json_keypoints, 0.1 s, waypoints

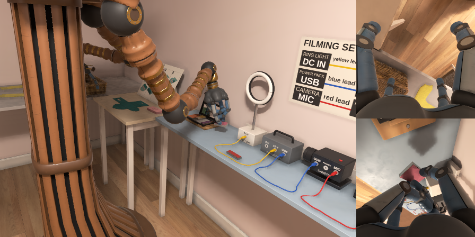R 694 33 88, 21 -28 -94, 58 -73 35, 0, tips 0 34 117, 27 0 181, 0 -5 153, -27 -1 181. L 72 831 107, 0 0 -100, 0 -100 0, 195, tips 0 110 179, 110 0 179, 0 -110 179, -110 0 179. Camera -146 -1084 599, 43 83 -35, 90 -44 5
{"right": {"points": [668.4, 66.3, 200.1, 687.7, 40.2, 84.1, 699.4, 25.5, 91.1], "thumb": [0.0, 33.7, 117.4], "index": [26.9, -0.3, 181.2], "middle": [0.2, -4.8, 153.3], "ring": [-26.8, -0.9, 181.1]}, "left": {"points": [71.9, 830.8, 226.7, 71.7, 723.1, 106.7, 71.7, 938.5, 106.7], "thumb": [0.0, 109.8, 178.8], "index": [109.8, 0.0, 178.8], "middle": [0.0, -109.8, 178.8], "ring": [-109.8, 0.0, 178.8]}}

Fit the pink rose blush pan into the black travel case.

{"right": {"points": [660.8, 94.8, 199.1, 685.2, 73.6, 83.1, 700.3, 61.6, 90.3], "thumb": [0.0, 34.0, 121.4], "index": [21.1, 0.0, 178.7], "middle": [0.2, -9.6, 149.2], "ring": [-21.0, -1.1, 178.7]}, "left": {"points": [72.0, 830.2, 226.6, 72.0, 722.5, 106.5, 71.9, 937.9, 106.6]}}
